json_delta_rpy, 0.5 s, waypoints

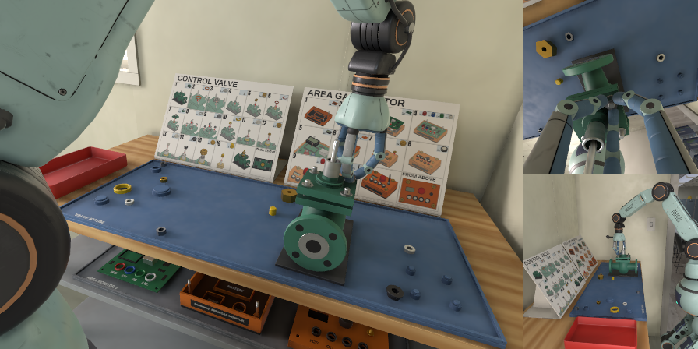R 445 -231 1022, 0 1 -100, -70 -71 0, 14, tips 0 -14 146, 15 4 146, -11 11 147. Base. Camera -106 -242 1238, 86 30 -41, 36 -93 6

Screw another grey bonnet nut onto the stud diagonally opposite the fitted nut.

{"arm": {"rotation": {"roll": 0.0, "pitch": 0.0, "yaw": 33.5}, "grip": 0.22, "thumb": {"thumb_x": 0.0, "thumb_y": -8.4, "thumb_z": 0.7}, "index": {"index_x": 5.5, "index_y": 7.3, "index_z": -0.2}, "middle": {"middle_x": -8.8, "middle_y": 0.5, "middle_z": -0.2}}}
